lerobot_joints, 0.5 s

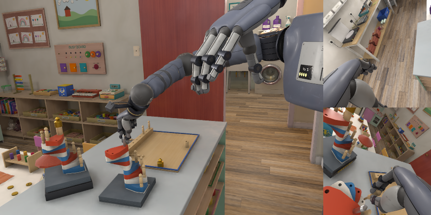R joints 76 38 -90 79 44 -99 117, 618 -339 185, 2 -9 -100, 26 -96 9, 2, tips 16 37 124, 24 52 125, 6 56 126, -10 43 56, -22 42 51. L joints 97 47 -67 114 72 -98 61, 519 178 465, 0 0 -100, -100 0 0, 96, tips 15 12 123, 21 -106 124, 4 -106 125, -13 -107 122, -28 -104 102. Torso joints 795. Base. Camera 760 546 541, -30 -92 -26, -95 32 -5
{"right_j1.pos": 76.1, "right_j2.pos": 38.4, "right_j3.pos": -90.2, "right_j4.pos": 79.5, "right_j5.pos": 43.7, "right_j6.pos": -99.4, "right_j7.pos": 117.0, "right_grip.pos": 2, "right_thumb_x.pos": 15.6, "right_thumb_y.pos": 37.4, "right_thumb_z.pos": 123.9, "right_index_x.pos": 23.8, "right_index_y.pos": 52.3, "right_index_z.pos": 124.8, "right_middle_x.pos": 5.8, "right_middle_y.pos": 56.1, "right_middle_z.pos": 125.6, "right_ring_x.pos": -9.9, "right_ring_y.pos": 42.7, "right_ring_z.pos": 55.9, "right_little_x.pos": -21.6, "right_little_y.pos": 41.5, "right_little_z.pos": 51.0, "left_j1.pos": 96.9, "left_j2.pos": 47.1, "left_j3.pos": -66.9, "left_j4.pos": 113.8, "left_j5.pos": 71.7, "left_j6.pos": -98.0, "left_j7.pos": 61.3, "left_grip.pos": 100, "left_thumb_x.pos": 15.1, "left_thumb_y.pos": 12.0, "left_thumb_z.pos": 123.1, "left_index_x.pos": 21.1, "left_index_y.pos": -105.7, "left_index_z.pos": 124.2, "left_middle_x.pos": 4.0, "left_middle_y.pos": -106.2, "left_middle_z.pos": 125.3, "left_ring_x.pos": -12.5, "left_ring_y.pos": -106.9, "left_ring_z.pos": 121.5, "left_little_x.pos": -28.1, "left_little_y.pos": -104.4, "left_little_z.pos": 102.2, "t1.pos": 794.8, "forward.pos": 0.0, "left.pos": 0.0, "turn_left.pos": 0.0}

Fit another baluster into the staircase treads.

{"right_j1.pos": 76.0, "right_j2.pos": 37.1, "right_j3.pos": -90.1, "right_j4.pos": 77.4, "right_j5.pos": 44.8, "right_j6.pos": -100.2, "right_j7.pos": 115.7, "right_grip.pos": 0, "right_thumb_x.pos": 15.7, "right_thumb_y.pos": 44.9, "right_thumb_z.pos": 121.6, "right_index_x.pos": 22.9, "right_index_y.pos": 49.3, "right_index_z.pos": 123.6, "right_middle_x.pos": 5.7, "right_middle_y.pos": 51.1, "right_middle_z.pos": 123.5, "right_ring_x.pos": -9.9, "right_ring_y.pos": 42.4, "right_ring_z.pos": 55.9, "right_little_x.pos": -21.2, "right_little_y.pos": 41.6, "right_little_z.pos": 51.2, "left_j1.pos": 96.9, "left_j2.pos": 47.1, "left_j3.pos": -66.9, "left_j4.pos": 113.7, "left_j5.pos": 71.7, "left_j6.pos": -98.0, "left_j7.pos": 61.3, "left_grip.pos": 100, "left_thumb_x.pos": 15.1, "left_thumb_y.pos": 12.0, "left_thumb_z.pos": 123.1, "left_index_x.pos": 21.1, "left_index_y.pos": -105.7, "left_index_z.pos": 124.2, "left_middle_x.pos": 4.0, "left_middle_y.pos": -106.2, "left_middle_z.pos": 125.3, "left_ring_x.pos": -12.5, "left_ring_y.pos": -106.9, "left_ring_z.pos": 121.5, "left_little_x.pos": -28.1, "left_little_y.pos": -104.4, "left_little_z.pos": 102.2, "t1.pos": 794.8, "forward.pos": 0.0, "left.pos": 0.0, "turn_left.pos": 0.0}
